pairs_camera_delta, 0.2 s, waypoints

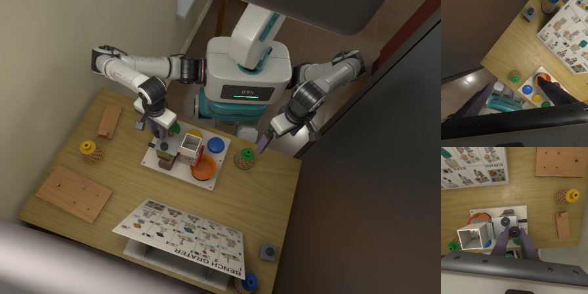R -220 -48 1006, -13 41 90, -84 -53 11, 29. L 185 -22 932, -13 40 91, -85 43 -31, 128. Base. Camera 1171, 13 -40 -91

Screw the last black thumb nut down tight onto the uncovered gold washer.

R: position x=+28 y=-17 z=+20 rotation rx=+2.0 ry=-3.2 rz=-8.8 grip=-11 | L: position x=+0 y=+0 z=+0 | base forward=+0 left=+0 turn_left=+0.0
